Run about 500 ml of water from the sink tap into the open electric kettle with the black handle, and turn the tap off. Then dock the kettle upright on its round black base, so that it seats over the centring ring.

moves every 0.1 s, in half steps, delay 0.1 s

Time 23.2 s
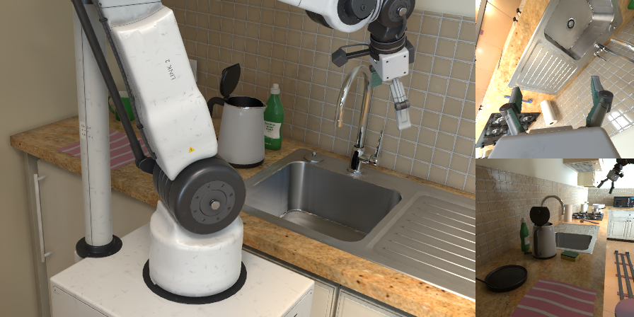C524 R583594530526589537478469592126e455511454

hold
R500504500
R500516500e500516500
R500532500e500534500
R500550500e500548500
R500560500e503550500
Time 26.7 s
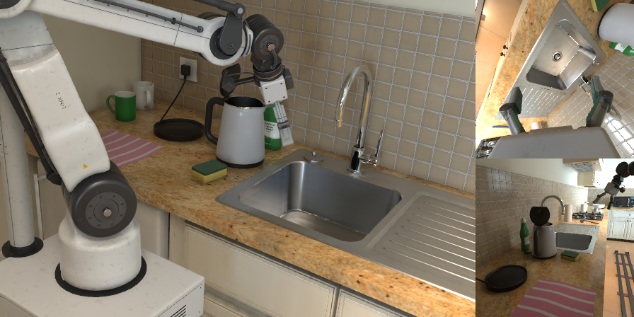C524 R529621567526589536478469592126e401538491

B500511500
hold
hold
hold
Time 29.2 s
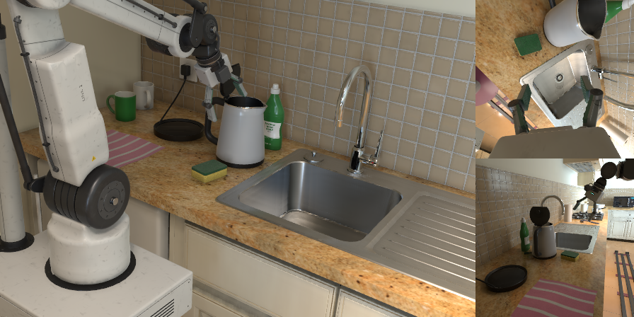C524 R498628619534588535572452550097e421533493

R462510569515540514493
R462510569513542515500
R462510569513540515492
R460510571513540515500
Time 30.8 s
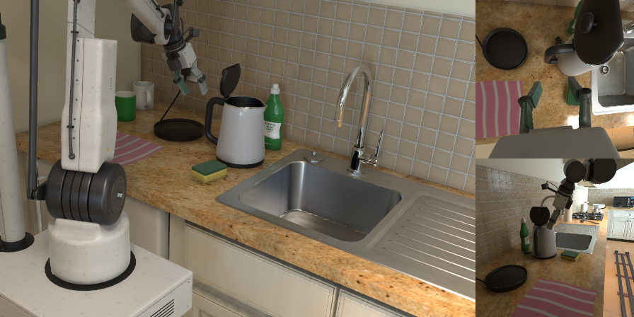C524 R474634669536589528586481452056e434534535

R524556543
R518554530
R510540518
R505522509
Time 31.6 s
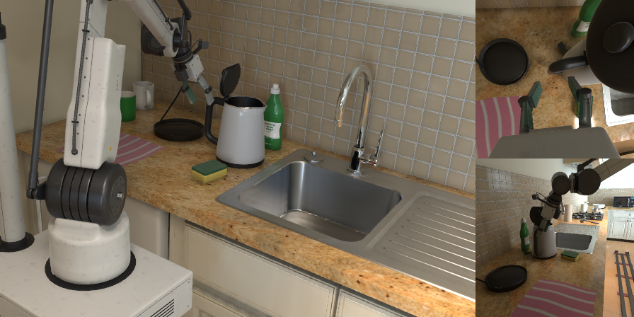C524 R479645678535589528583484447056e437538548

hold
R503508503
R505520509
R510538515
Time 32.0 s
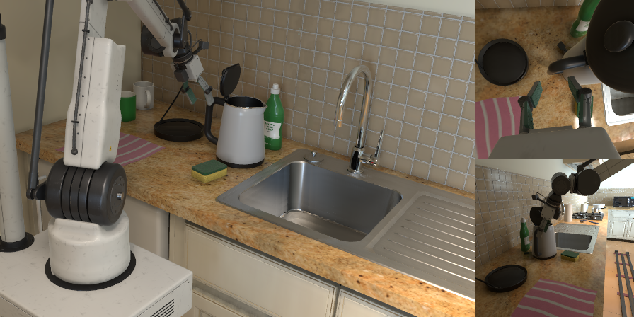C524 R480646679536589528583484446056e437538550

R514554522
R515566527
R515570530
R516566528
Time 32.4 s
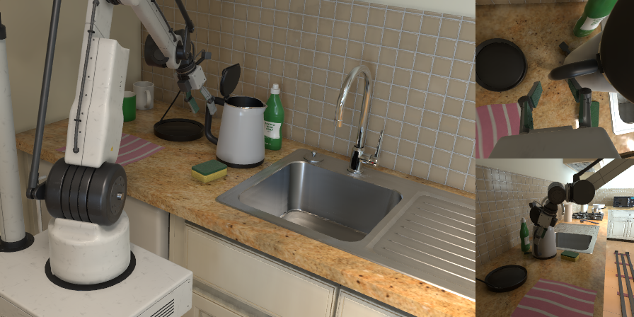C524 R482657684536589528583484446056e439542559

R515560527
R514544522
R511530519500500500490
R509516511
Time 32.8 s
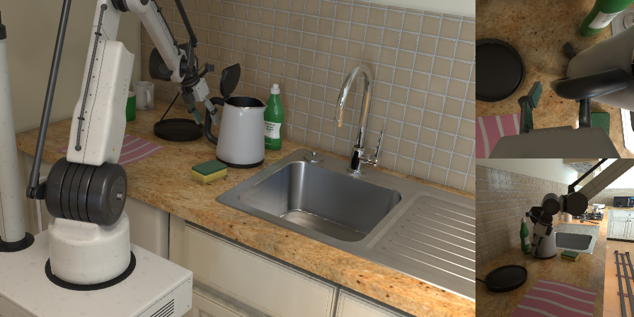C524 R485665687536589528583484446056e441546565

R508508506500500500460
R507504502500500500460
R506502500500500500460
hold
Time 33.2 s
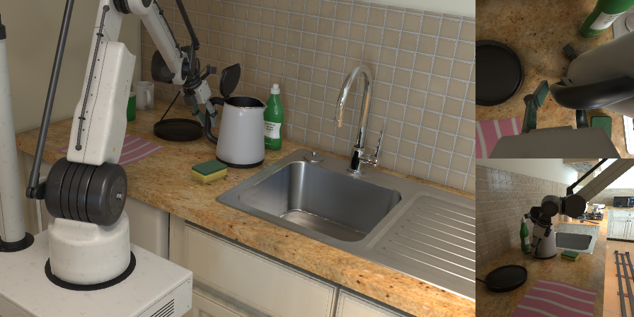C524 R486667689536589528583484446025e442547568

hold
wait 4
R501498502
R500494500
R500484500
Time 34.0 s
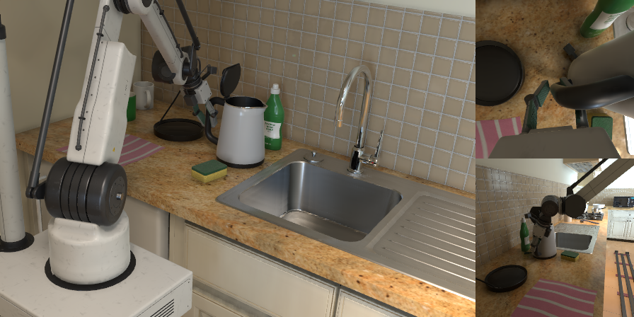C524 R486667689535589528583485446024e442547567

R502474499
R502464499
R500462497
R497464497
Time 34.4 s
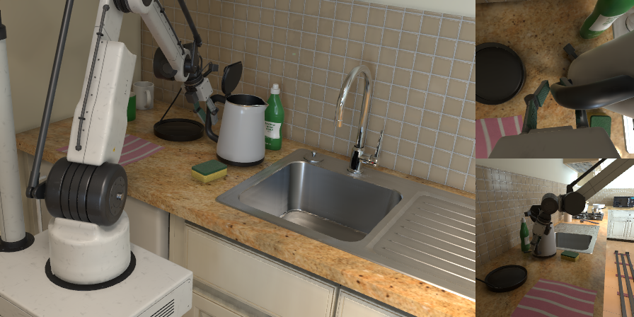C524 R486664689534590529583486446024e442546566

R497474497
hold
R500492500
hold
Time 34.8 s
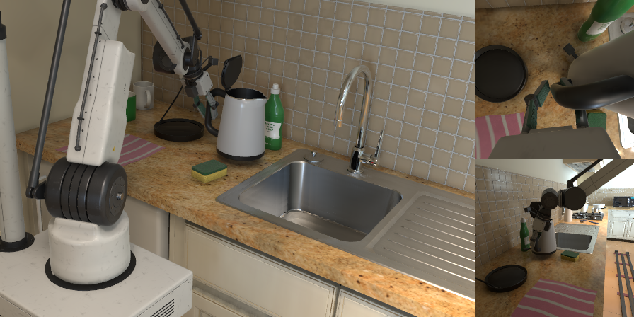C524 R486660689534590529583486446024e441545563

R500494497496500493500
hold
R499494498496500493500
R499494498496500493500
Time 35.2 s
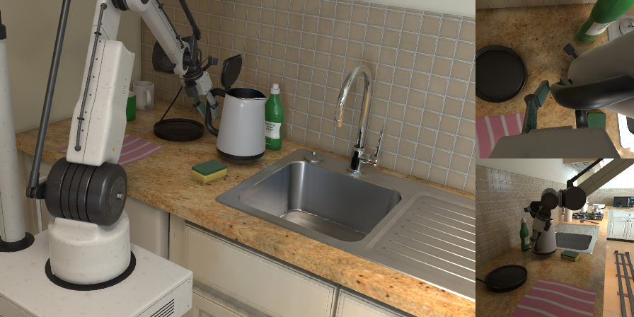C524 R486660689535589529583485446024e441545563

hold
hold
R504494489
R510494478495498494500
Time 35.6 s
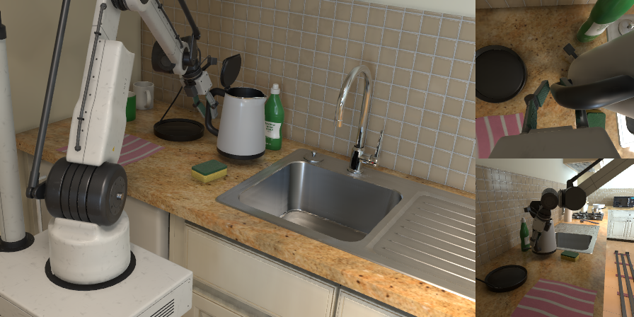C524 R486660688535589528583484446024e441545563

R518490463495496494500
R525488452498494494500
R535484433498492494500
R542482414498492494500
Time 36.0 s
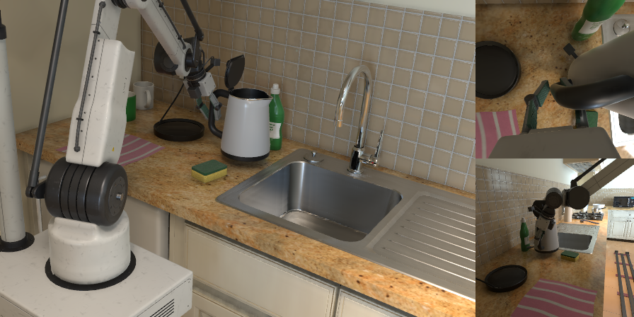C524 R490659681534589530585484449024e442542557

R550478399495492494500
R556476394495492494500
R562476394
R569480396
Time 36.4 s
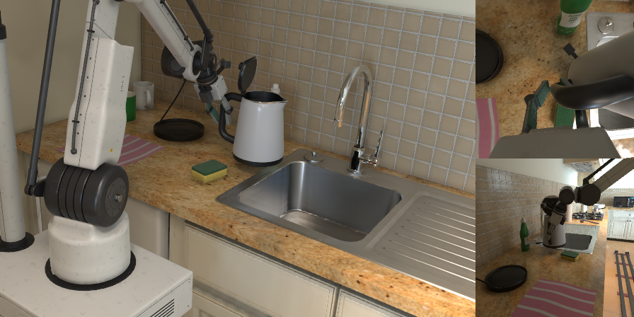C524 R499656665533589531587484454024e442538547

R576490401
R581502404
R579518408
R575534409
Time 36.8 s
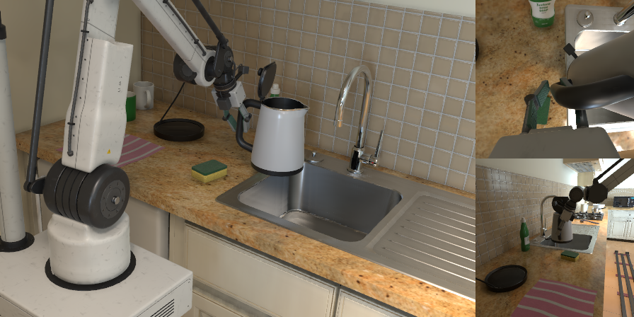C524 R514656645533589531588484454024e443535534

R570550416495498494500
R570564425495494494500
R571576439495486494500
R573582453496482493500
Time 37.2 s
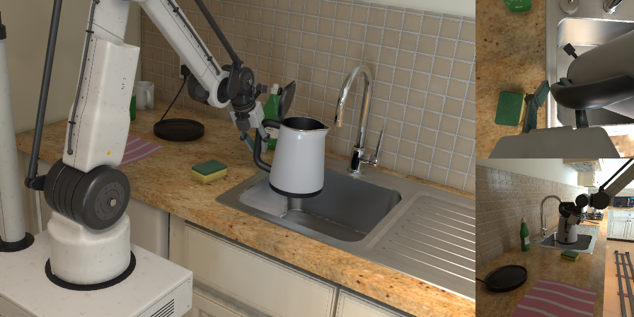C524 R526666633531589532589484457024e447535535

R573588469495478494500
R572592483495476494500
R571594494495478494500
R568594502496480493500
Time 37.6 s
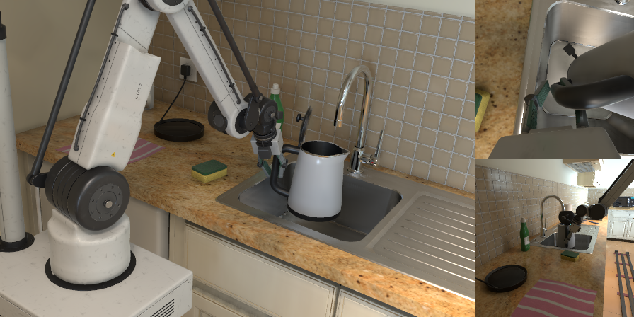C524 R541685628525589537595484473024e466544547

R556592504496484493500
R542586503496488493500
R525570502
R513554500498496494500
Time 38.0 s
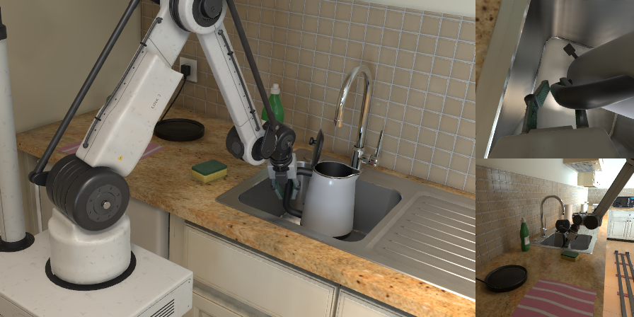C524 R549701629522590539597484482024e479552555

R504536499
R502524499
R502514499
R500508497
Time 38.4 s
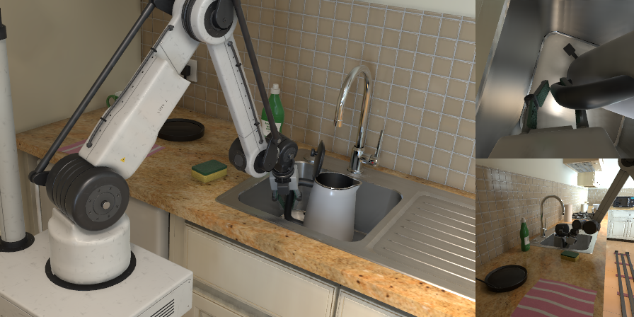C524 R550709629521590539597484483024e485559560

R500502497
R499498498
hold
hold
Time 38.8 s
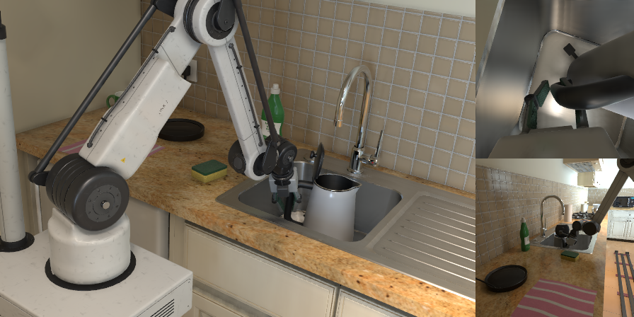C524 R550710629522590539597484483024e486560560

R499500498503500500510
R497502497503500500531
R495504494
R493504492
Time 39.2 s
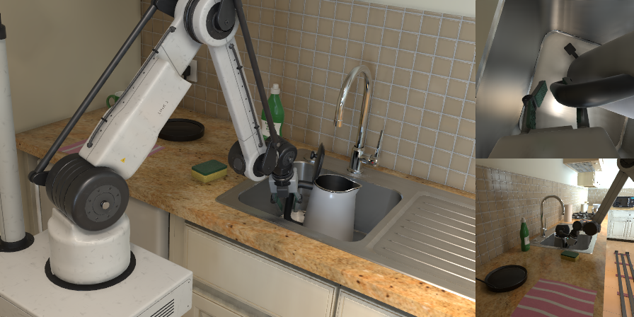C524 R550710628522589540597484482042e486560560

hold
hold
hold
hold
R498490494
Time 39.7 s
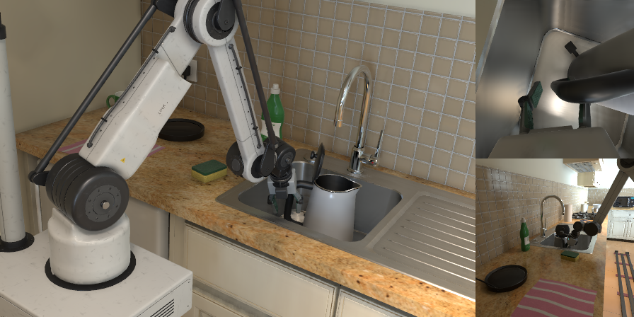C524 R549710628522589540597484482056e486560560

R498476489
R496452477
R497430469
R497414460
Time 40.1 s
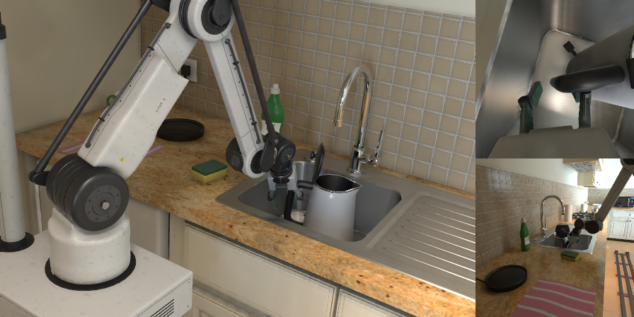C524 R548703624522589539597484483056e482554555

R495406454
R497402447500498500500
R499402440500496500496
R513414426502488499500
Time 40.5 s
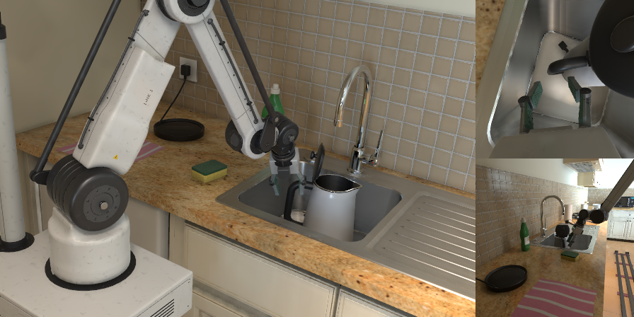C524 R548685615521589539597484484056e470543541

R531432413502480499493
R559444418502472496500
R584448436502466496500
R603446467500460497500
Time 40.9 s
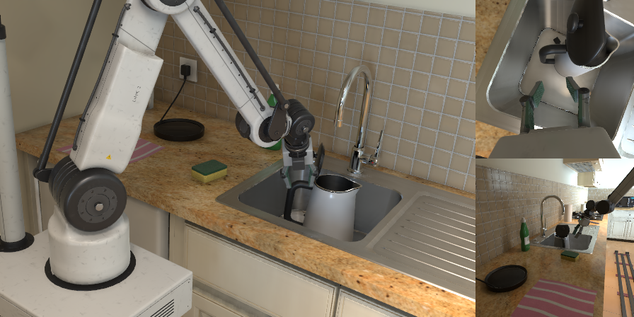C524 R557674601516589543598482499049e466539531

R614444492500458497495
R615442517500458497500
R609442535502458496500
R604442553502460496500
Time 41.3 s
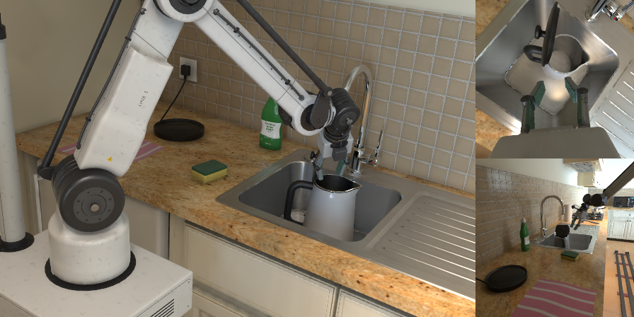C524 R577663602505589546595481525044e477544531

R600444565502462496497
R596446576502464496500
R593448581502466496500
R590448584502466496500
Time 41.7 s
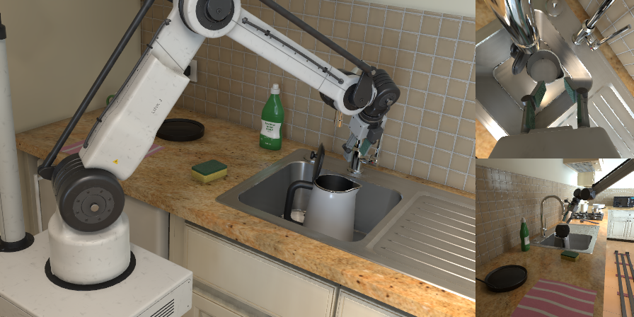C524 R593654613497588546587480544041e486550536

R588448585502468496500
R587446586502468496500
R586446585502468496500
R576456577503472497500
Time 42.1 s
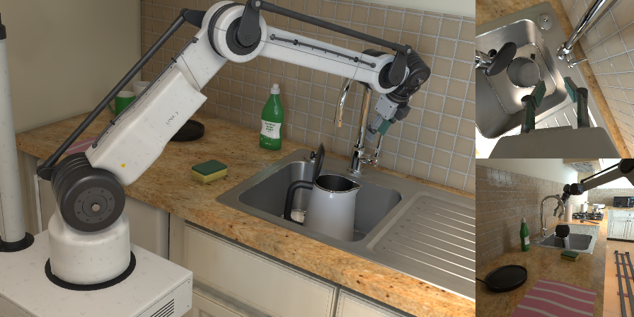C524 R611643630488589545574478564041e505568547

R567468572503476497500
R546494566503482497500
R526524562503486497500
R510546552
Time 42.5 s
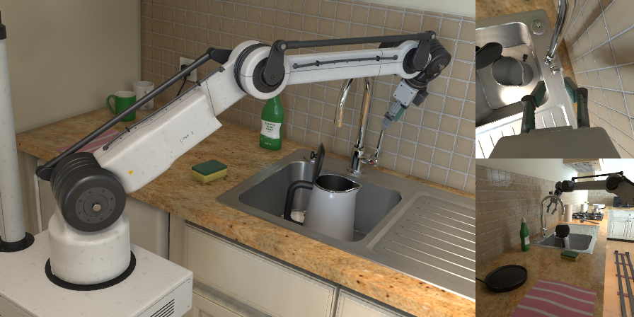C524 R620641642483588543565477573041e517590556

R500556540
R492558533
R488558529
R490552525
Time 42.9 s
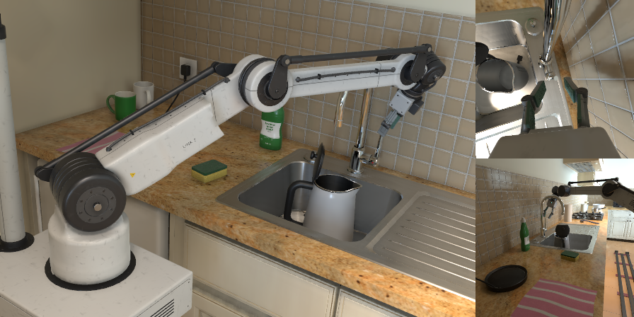C524 R619651649482588544564476573041e518594559

R493540519
R495526512
hold
hold
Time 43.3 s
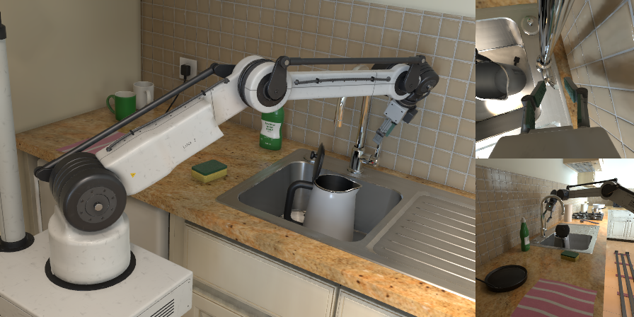C524 R618657651483588544564476573041e518595561

R500502500
hold
hold
hold
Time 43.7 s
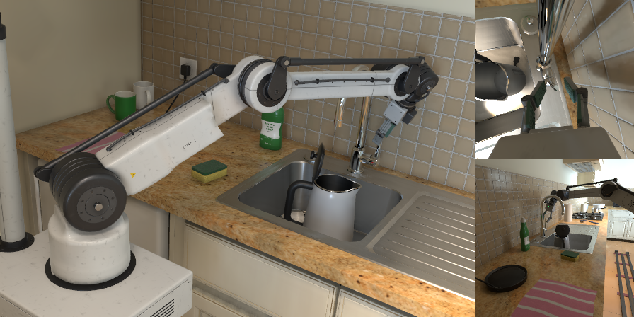C524 R618657652483588544564476573041e518595561

R499500498500500500460
R497500497502500499500
hold
hold
R499500496503500497500
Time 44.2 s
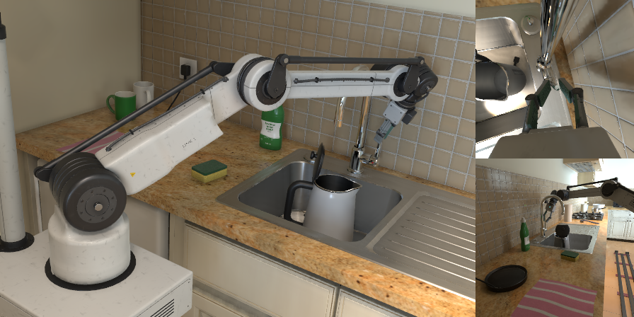C524 R618657651483588544564475573014e517594560

R496500493506500495500
R489502481515500490500
R481506469521500485500
R472512458527500482500
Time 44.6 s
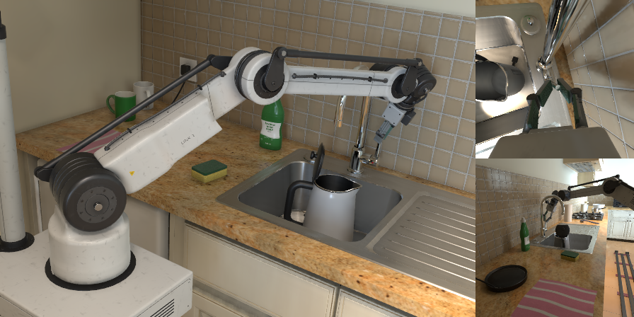C524 R617657650487586550562468572013e513584556

R471518457528500481500
R476520463523500483500
R481520472515500487500
R490514482509500492500
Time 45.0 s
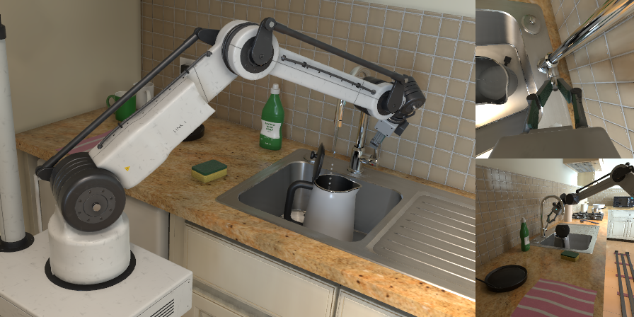C524 R612659644495578563558451565012e508573550

hold
hold
hold
hold
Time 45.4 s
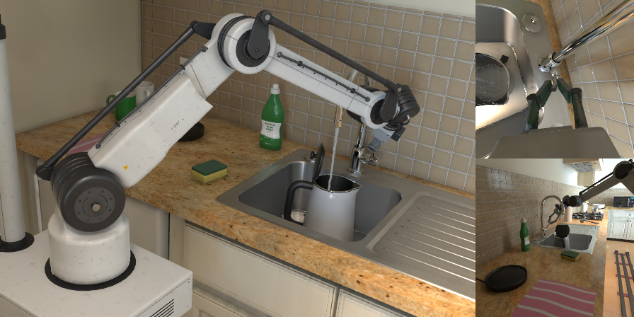C524 R611661642498575567556446562012e506570548

hold
hold
hold
hold
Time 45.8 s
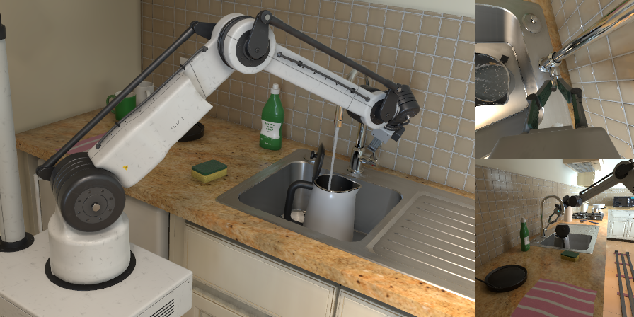C524 R611661642498575567556446562012e506570548

hold
hold
hold
hold
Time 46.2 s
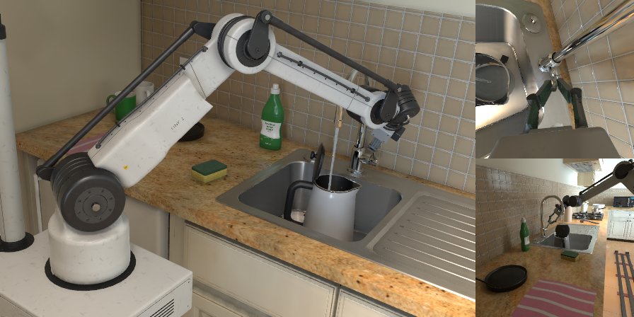C524 R611661642498575567556446562012e506570548

hold
hold
hold
hold
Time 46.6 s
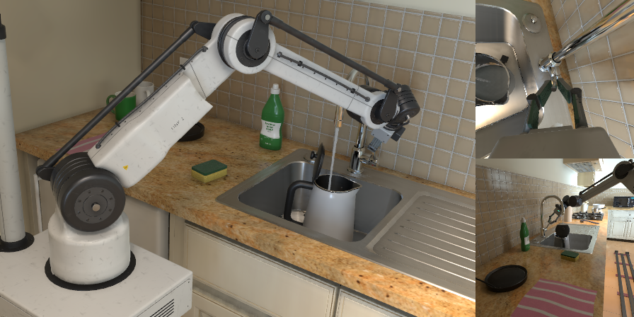C524 R611661642498575567556446562012e506570548

hold
hold
hold
hold
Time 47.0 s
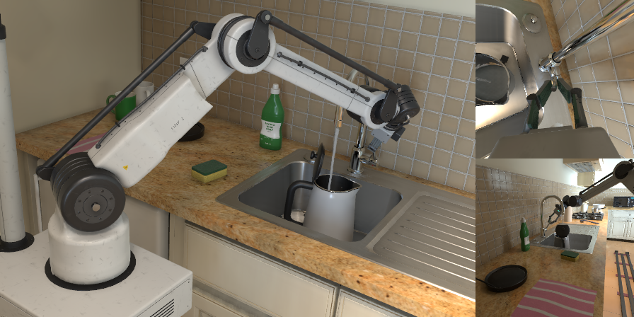C524 R611661642498575567556446562012e506570548

hold
hold
hold
hold
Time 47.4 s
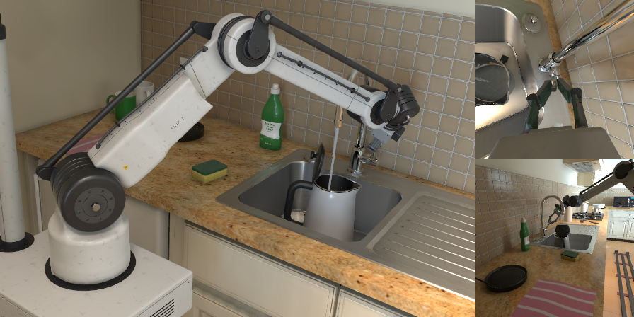C524 R611661642498575567556446562012e506570548

hold
hold
hold
hold
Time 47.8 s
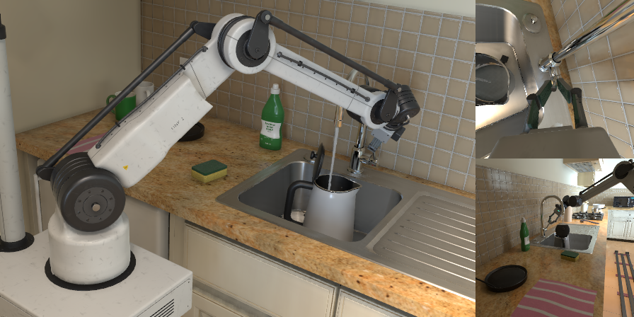C524 R611661642498575567556446562012e506570548

hold
hold
hold
hold
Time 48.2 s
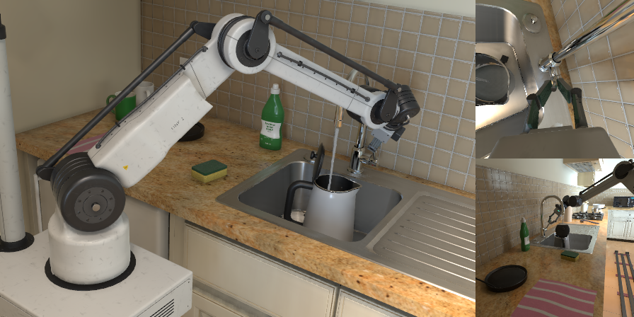C524 R611661642498575567556446562012e506570548

hold
hold
hold
hold
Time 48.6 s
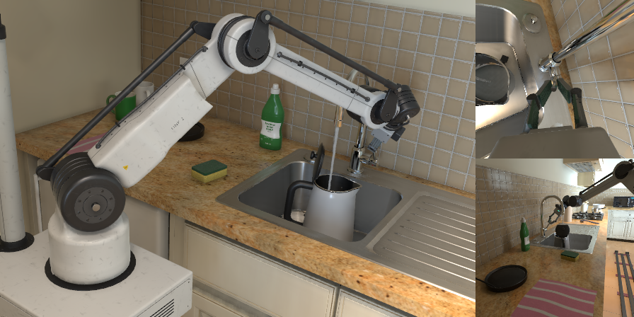C524 R611661642498575567556446562012e506570548

hold
hold
hold
hold
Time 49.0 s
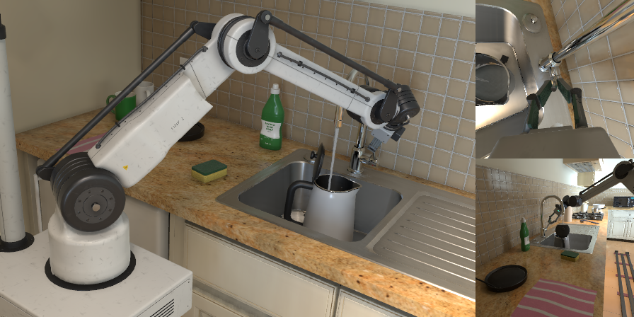C524 R611661642498575567556446562012e506570548

hold
hold
hold
hold
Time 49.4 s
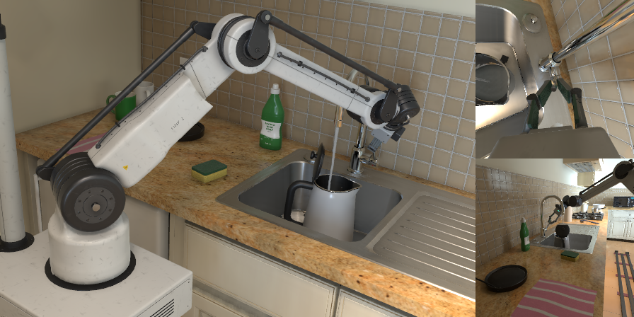C524 R611661642498575567556446562012e506570548

hold
hold
hold
hold
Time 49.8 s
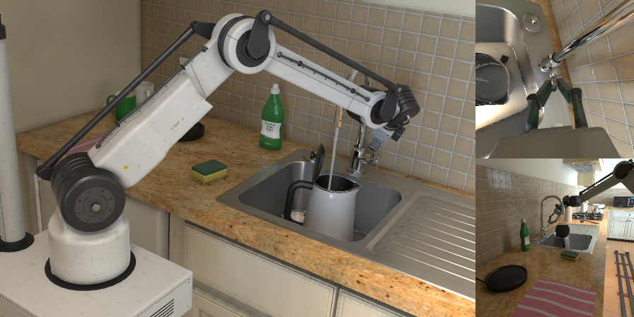C524 R611661642498575567556446562012e506570548

hold
hold
hold
hold
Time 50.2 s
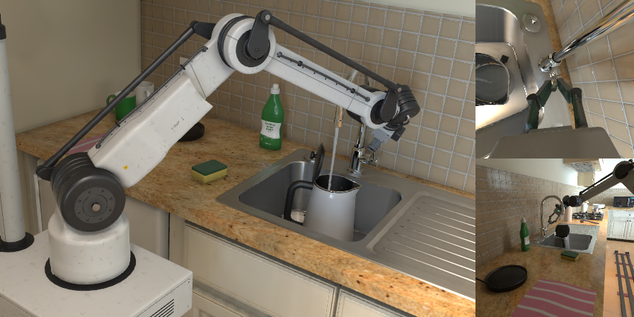C524 R611661642498575567556446562012e506570548

hold
hold
hold
hold
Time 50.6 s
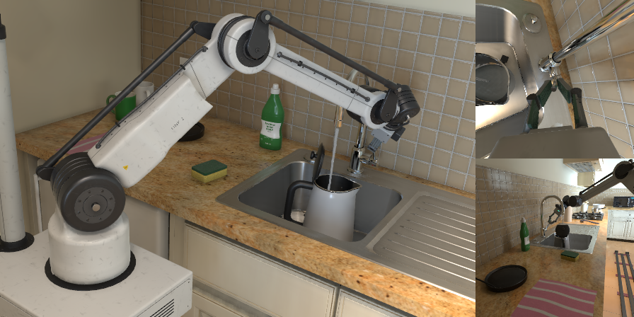C524 R611661642498575567556446562012e506570548

hold
hold
hold
hold
